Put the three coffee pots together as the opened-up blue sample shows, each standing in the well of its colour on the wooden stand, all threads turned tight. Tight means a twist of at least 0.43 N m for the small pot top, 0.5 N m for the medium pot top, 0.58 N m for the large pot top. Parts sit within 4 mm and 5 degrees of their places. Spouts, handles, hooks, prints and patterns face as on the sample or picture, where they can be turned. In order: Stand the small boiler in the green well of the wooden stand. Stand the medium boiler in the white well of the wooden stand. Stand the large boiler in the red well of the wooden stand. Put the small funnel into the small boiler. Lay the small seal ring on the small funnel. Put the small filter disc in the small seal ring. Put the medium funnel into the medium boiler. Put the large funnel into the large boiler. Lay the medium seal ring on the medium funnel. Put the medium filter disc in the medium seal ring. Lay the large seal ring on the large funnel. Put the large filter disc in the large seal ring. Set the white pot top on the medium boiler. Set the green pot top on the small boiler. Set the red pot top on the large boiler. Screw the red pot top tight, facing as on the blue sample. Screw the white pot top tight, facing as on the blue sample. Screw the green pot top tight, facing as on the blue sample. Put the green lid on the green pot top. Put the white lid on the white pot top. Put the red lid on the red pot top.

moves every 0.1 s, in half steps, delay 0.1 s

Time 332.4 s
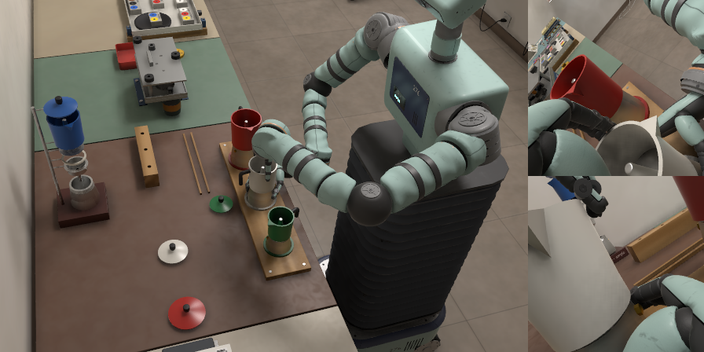C545 R512786516461524411409500540063t514505605i519579607m505580605e555766616 L511761516500600500525500403081t513508604i518413605m504415605e565713440

Lt500494500i500499499m500505500
Lt500495500i500496500m500501500
Lt500493501i500506501m500503500
Lt500478501i500519502m500509500
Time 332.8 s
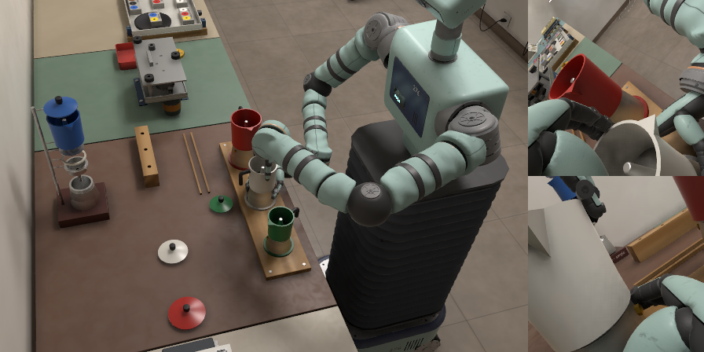C545 R512786516461524411409500540063t514505605i519579607m505580605e555766616 L511761516500600500525500403074t513503604i518414605m504419605e565713440

Ri498483501 L501498502t501463497i499529500m500515499
Lt502458495i499527499m500517499
L502498499500504500500t502457494i499527499m500517499
L502498499502520499500i499526499
